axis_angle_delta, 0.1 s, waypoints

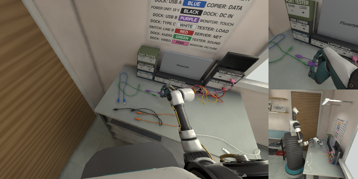R 511 -250 867, 18 47 -87, 93 -36 0, 5, tips 19 33 107, 19 60 109, 7 45 63, -10 43 56, -22 42 51. Base. Head -6 51. Camera 76 -2 1492, 62 -7 -78, -11 -99 1

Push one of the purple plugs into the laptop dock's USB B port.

position: -0.2 -0.7 -0.1; rotation: 0.61 -0.08 0.79 0.5; gripper: 0.0; thumb: 0.1 2.0 -1.2; index: 0.3 -2.0 -1.3; middle: 0.0 0.0 0.0; ring: 0.0 -0.1 0.0; little: 0.0 0.0 0.0
base: 0.5 0.7 -0.8
head: -0.2 0.0
